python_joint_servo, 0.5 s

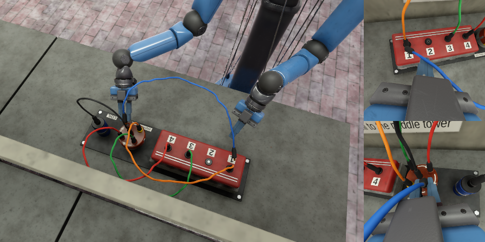R joints 40 22 72 43 -69 -62, 615 -483 169, 72 22 -66, 27 -96 -2, 17. L joints -33 12 99 -8 -70 11, 574 -67 216, 62 -24 -75, -36 -93 0, 0. Torso joints 787. Base. Camera 929 -177 1007, -40 -10 -91, -30 95 3
right.servo_j([0.701, 0.383, 1.265, 0.744, -1.204, -1.083])
right.gripper.move(0.017)
left.servo_j([-0.570, 0.215, 1.722, -0.136, -1.227, 0.197])
left.gripper.move(0.000)
torso.move(0.787)
base.move(0.000, 0.000, 0.000)

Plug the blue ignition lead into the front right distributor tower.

right.servo_j([0.642, 0.434, 1.278, 0.509, -1.320, -0.930])
right.gripper.move(0.000)
